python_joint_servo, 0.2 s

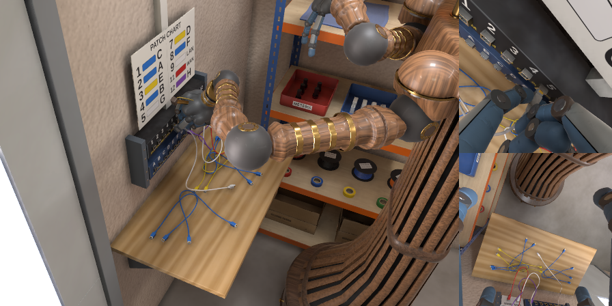R joints -72 104 57 136 -132 -113 -138, 355 -165 592, -19 15 -97, 43 90 5, 195, tips 0 -110 179, 109 0 179, 0 109 179, -109 0 179. L joints 43 91 -102 112 -131 66 79, 790 146 324, 60 -3 -80, 80 -2 60, 0, tips 0 -21 146, 13 -4 181, 0 24 105, -14 -4 182. Torso joints 479. Base. Camera 266 1226 1254, 22 -72 -66, -94 -34 5
right.servo_j([-1.265, 1.812, 0.999, 2.376, -2.303, -1.967, -2.411])
right.gripper.move(0.195)
right.move_thumb(0.000, -0.110, 0.179)
right.move_index(0.109, 0.000, 0.179)
right.move_middle(0.000, 0.109, 0.179)
right.move_ring(-0.109, 0.000, 0.179)
left.servo_j([0.750, 1.594, -1.784, 1.957, -2.282, 1.157, 1.380])
left.gripper.move(0.000)
left.move_thumb(0.000, -0.021, 0.146)
left.move_index(0.013, -0.004, 0.181)
left.move_middle(0.000, 0.024, 0.105)
left.move_ring(-0.014, -0.004, 0.182)
torso.move(0.479)
base.move(0.000, 0.000, 0.000)

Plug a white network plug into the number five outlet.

right.servo_j([-1.264, 1.812, 1.000, 2.374, -2.302, -1.968, -2.410])
left.servo_j([0.744, 1.592, -1.784, 1.937, -2.279, 1.151, 1.371])
left.move_thumb(0.000, -0.026, 0.140)
left.move_index(-0.002, -0.001, 0.173)
left.move_middle(0.000, 0.025, 0.111)
left.move_ring(0.000, -0.001, 0.174)
